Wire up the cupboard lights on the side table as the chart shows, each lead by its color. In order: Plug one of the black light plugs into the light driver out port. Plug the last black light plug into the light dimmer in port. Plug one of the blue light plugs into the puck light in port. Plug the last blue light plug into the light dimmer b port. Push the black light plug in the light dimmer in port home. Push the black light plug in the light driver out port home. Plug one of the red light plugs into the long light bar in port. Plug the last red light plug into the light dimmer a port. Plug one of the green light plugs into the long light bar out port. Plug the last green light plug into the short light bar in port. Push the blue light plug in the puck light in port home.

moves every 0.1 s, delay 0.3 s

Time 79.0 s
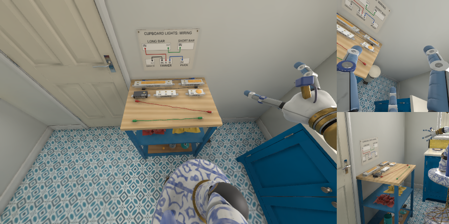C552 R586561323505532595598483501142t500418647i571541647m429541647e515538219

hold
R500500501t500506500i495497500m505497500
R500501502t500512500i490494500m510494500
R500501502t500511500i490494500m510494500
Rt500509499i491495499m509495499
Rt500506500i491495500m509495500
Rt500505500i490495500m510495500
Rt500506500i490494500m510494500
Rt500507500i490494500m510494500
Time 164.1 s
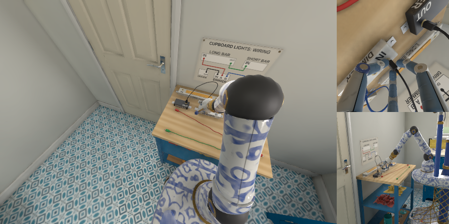C552 R560650380501577564501436577020t500481647i514508647m485509647e539539291

Rt500511495i488493492m513493492
Rm512493493
Ri489494494
Rm511496495
Rt500507497i488494494m511497496
hold
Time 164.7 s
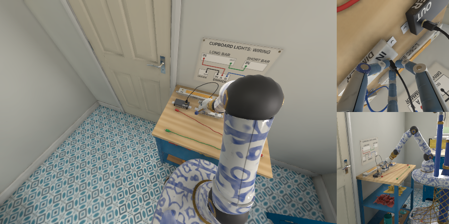C552 R560650380501577564501436577014t500484646i513507646m487506645e540539291

hold
Rt500503499i490497495m509499496
Rt500504498i489496494m511498495
hold
Rt500503499i490497495m510499496
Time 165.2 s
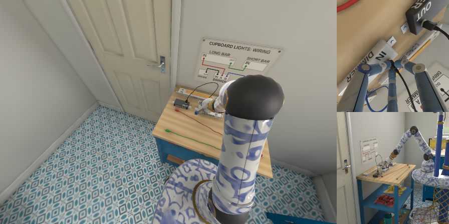C552 R560649380501577564501436577011t500487645i512506645m487505645e540539291

R498502499504500498500t500504498i488497494m511499495
R497503498510500495500
R498502498511500495500i488496494m511498495
R501502500
R502502501502500499500t500503499i487496493
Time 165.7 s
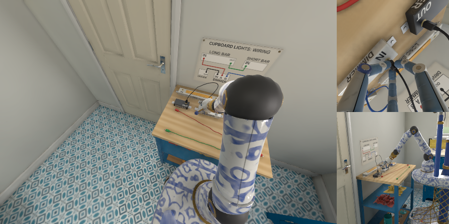C552 R559650380502574567500433574011t500488644i512506645m488506645e534540292

R501502501
Rt500502499
Rm511498495
hold
Ri486495493
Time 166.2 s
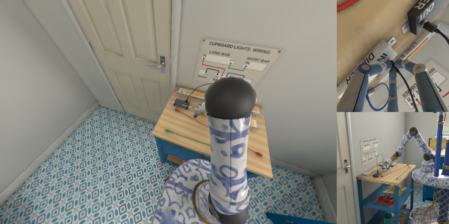C552 R559650379504569572497428569011t500488644i512507646m488507645e530541294

Rt500501500
Ri486495492m512498495
hold
Rt500505498i482493489m516496492
R501502502t500511494i475490483m523492486
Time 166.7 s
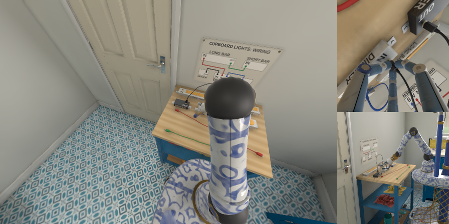C552 R559650379504569572497428569011t500488644i512507646m488507645e530541294

R501502502500501500500t500512494i475489482m524492485
Ri475489482
R500502503t500510495i475489482
R500504503
R501506503
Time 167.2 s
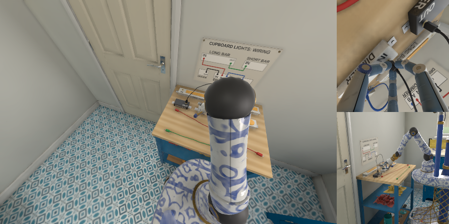C552 R559650379505569572497428569009t500489643i511507645m488506644e530542294

R501508504
R501509504t500508496i474488482m524493487
R501510504
R501511504t500511494i479486485m521488486
hold
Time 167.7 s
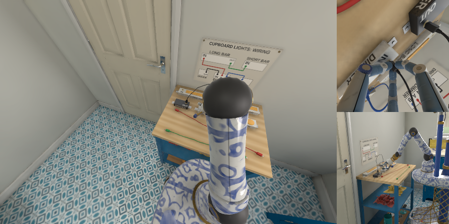C552 R559651380505569572497428569009t500491643i511508645m488507644e529543295

hold
hold
R500504502
R500503501500499500500
R500502500
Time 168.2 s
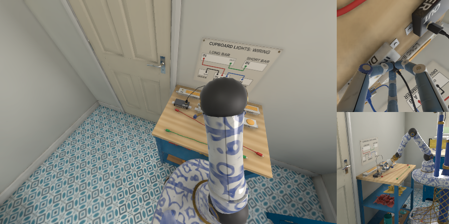C552 R560653380505569572498428569007t500492641i511507645m488506644e529543297

R500500500
hold
R500501500
hold
hold
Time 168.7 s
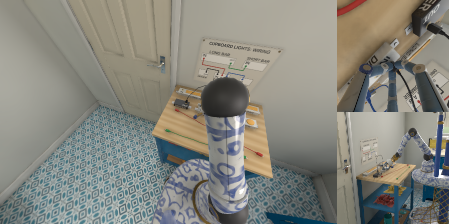C552 R559653379504569572497428569007t500492642i511506645m488505644e529543295

hold
hold
R500500500
R500498500500501500500
hold
